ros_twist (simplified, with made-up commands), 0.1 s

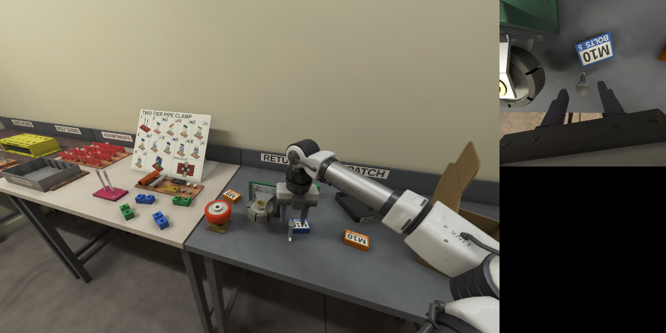R 678 -126 93, -1 0 -100, -5 -100 0, 49. Base. Camera 261 1 516, 87 1 -49, 1 -100 0

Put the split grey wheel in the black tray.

twist: {linear: {x: 0.006, y: 0.008, z: 0.182}, angular: {x: 0.00, y: -0.05, z: 0.00}}
gripper: {position: 0.049}
cmd_vel: {linear: {x: 0.000, y: 0.000}, angular: {z: 0.00}}
